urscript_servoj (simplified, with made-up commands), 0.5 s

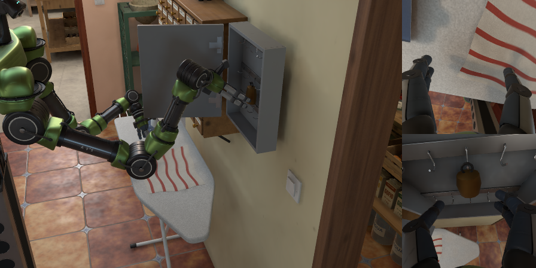R joints 9 56 99 47 -100 93, 773 -227 1447, 83 -1 -56, 0 -100 2, 94, tips 0 -56 146, 12 55 147, -12 55 147. L joints 32 16 89 46 -107 79, 546 402 944, 18 -2 -98, 20 -98 6, 126, tips 0 75 145, 12 -74 147, -12 -74 147. Torso joints 716. Camera 246 -1487 2075, 26 83 -50, 95 -30 0
right: servoj([0.1486, 0.9786, 1.7366, 0.8231, -1.7538, 1.6197])
right: rq_move(65)
right: set_thumb([0.000, -0.056, 0.146])
right: set_index([0.012, 0.055, 0.147])
right: set_middle([-0.012, 0.055, 0.147])
left: servoj([0.5573, 0.2802, 1.5548, 0.8044, -1.8726, 1.3871])
left: rq_move(0)
left: set_thumb([0.000, 0.075, 0.145])
left: set_index([0.012, -0.074, 0.147])
left: set_middle([-0.012, -0.074, 0.147])
set_torso([0.716])

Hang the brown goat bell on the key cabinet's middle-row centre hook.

right: servoj([0.1819, 0.8418, 2.0857, 0.8963, -1.9035, 1.7806])
right: rq_move(63)
right: set_thumb([0.000, -0.055, 0.146])
right: set_index([0.012, 0.056, 0.147])
right: set_middle([-0.012, 0.056, 0.147])
left: servoj([0.5569, 0.2812, 1.5526, 0.8038, -1.8716, 1.3867])
